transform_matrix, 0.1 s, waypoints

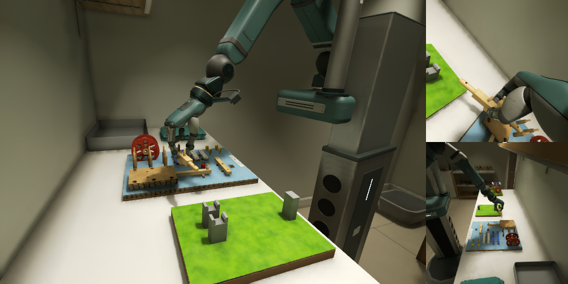R 48 605 131, -1 0 -100, 1 100 0, 4, tips 15 34 124, 15 61 125, 7 45 63. Base. Camera -427 809 326, 81 -50 -30, -52 -86 5
matrix: -1.000 0.012 -0.005 0.048 0.012 1.000 -0.001 0.605 0.005 -0.001 -1.000 0.131; gripper: 0.004; thumb: 0.015 0.034 0.124; index: 0.015 0.061 0.125; middle: 0.007 0.045 0.063
base: 0.000 0.000 0.000

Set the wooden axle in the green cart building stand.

matrix: -1.000 0.016 -0.008 0.048 0.016 1.000 -0.001 0.604 0.008 -0.002 -1.000 0.132; gripper: 0.000; thumb: 0.016 0.043 0.122; index: 0.017 0.052 0.123
base: -0.001 0.000 0.000
